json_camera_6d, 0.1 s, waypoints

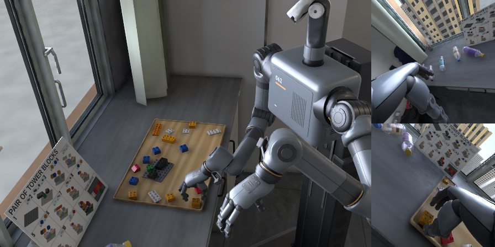R 35 293 1656, 6 82 57, -99 -1 13, 49, tips 17 14 123, 26 79 125, 6 79 125, -13 40 67. L 145 238 1065, 7 81 58, 91 -29 31, 96, tips 17 13 122, 29 -106 123, 6 -107 125, -18 -107 121. Base. Camera 1240, -7 -82 -58
{"right": {"position": [0.035, 0.293, 1.656], "rotation": [-0.113, 0.571, -0.813, -0.992, -0.014, 0.128], "gripper": 0.049, "thumb": [0.017, 0.014, 0.123], "index": [0.026, 0.079, 0.125], "middle": [0.006, 0.079, 0.125], "ring": [-0.013, 0.040, 0.067]}, "left": {"position": [0.145, 0.238, 1.065], "rotation": [-0.418, -0.501, 0.758, 0.906, -0.293, 0.305], "gripper": 0.096, "thumb": [0.017, 0.013, 0.122], "index": [0.029, -0.106, 0.123], "middle": [0.006, -0.107, 0.125], "ring": [-0.018, -0.107, 0.121]}, "base": [0.000, 0.000, 0.000]}

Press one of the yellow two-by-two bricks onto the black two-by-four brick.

{"right": {"position": [0.035, 0.300, 1.659], "rotation": [-0.120, 0.570, -0.813, -0.991, -0.020, 0.132], "gripper": 0.049, "thumb": [0.017, 0.013, 0.123], "index": [0.026, 0.079, 0.125], "middle": [0.006, 0.078, 0.125], "ring": [-0.013, 0.040, 0.067]}, "left": {"position": [0.144, 0.238, 1.066], "rotation": [-0.417, -0.501, 0.758, 0.906, -0.293, 0.305], "gripper": 0.096, "thumb": [0.017, 0.013, 0.122], "index": [0.029, -0.106, 0.123], "middle": [0.006, -0.107, 0.125], "ring": [-0.018, -0.107, 0.121]}, "base": [0.000, 0.000, 0.000]}
